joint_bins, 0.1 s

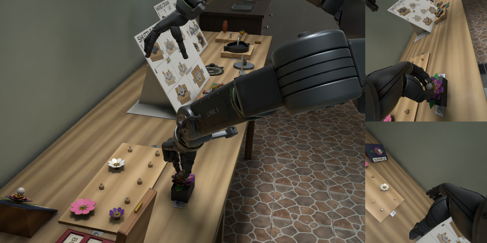R joints 119 26 -112 100 77 -67 78, 566 -56 270, 0 0 -100, 100 0 0, 81, tips 13 -10 103, 18 89 104, 3 90 105, -11 90 102, -24 88 86. L joints 108 51 -137 110 94 -19 -6, 485 173 67, 0 2 -100, -54 84 1, 16, tips 12 -26 104, 21 -54 105, 5 -54 105, -9 -34 49, -19 -35 44. Torso joints 706. Base. Camera 375 938 582, 13 -88 -45, -99 -15 1

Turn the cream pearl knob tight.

128 128 128 128 127 128 129 255 128 128 128 128 128 128 128 128 128 128 128 128 128 128 128 112 135 148 135 90 107 175 56 128 128 128 128 128 128 128 128 128 128 128 128 128 128 128 129 128 128 128
